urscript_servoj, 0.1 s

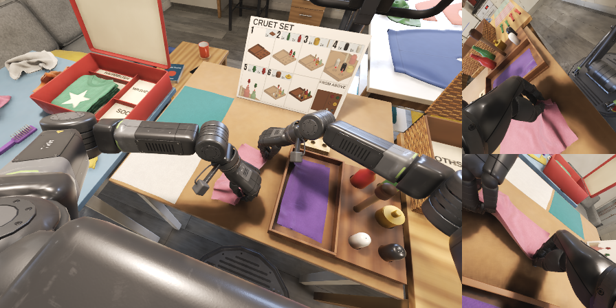R joints 69 18 -89 76 89 -47 -33, 475 45 19, -1 -1 -100, 11 99 -1, 0, tips 14 40 126, 20 53 126, 4 51 127, -13 47 122, -27 49 109. L joints 56 46 -80 123 69 -62 -20, 300 85 45, 0 14 -99, 3 99 14, 0, tips 16 -45 122, 21 -58 126, 4 -54 124, -13 -51 122, -28 -53 110. Torso joints 289. Base. Head 20 54. Camera 81 26 607, 51 20 -84, 34 -94 -1
servoj([1.1988, 0.3116, -1.5474, 1.3233, 1.5515, -0.8173, -0.5833]) # right
rq_move(255) # right
set_thumb([0.014, 0.040, 0.126]) # right
set_index([0.020, 0.053, 0.126]) # right
set_middle([0.004, 0.051, 0.127]) # right
set_ring([-0.013, 0.047, 0.122]) # right
set_little([-0.027, 0.049, 0.109]) # right
servoj([0.9717, 0.8074, -1.3914, 2.1419, 1.2080, -1.0753, -0.3435]) # left
rq_move(255) # left
set_thumb([0.016, -0.045, 0.122]) # left
set_index([0.021, -0.058, 0.126]) # left
set_middle([0.004, -0.054, 0.124]) # left
set_ring([-0.013, -0.051, 0.122]) # left
set_little([-0.028, -0.053, 0.110]) # left
set_torso([0.289])
set_base([0.000, 0.000, 0.0000])
set_head([0.3506, 0.9481])

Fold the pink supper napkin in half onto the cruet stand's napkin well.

servoj([1.2060, 0.3220, -1.5382, 1.3394, 1.5628, -0.8307, -0.5961]) # right
set_thumb([0.018, 0.067, 0.116]) # right
set_index([0.019, 0.036, 0.120]) # right
set_middle([0.005, 0.042, 0.122]) # right
set_ring([-0.013, 0.048, 0.122]) # right
servoj([0.9810, 0.7915, -1.3879, 2.1502, 1.2042, -1.0902, -0.3195]) # left
set_thumb([0.017, -0.056, 0.117]) # left
set_index([0.020, -0.046, 0.121]) # left
set_middle([0.004, -0.052, 0.123]) # left
set_head([0.3483, 0.9481])
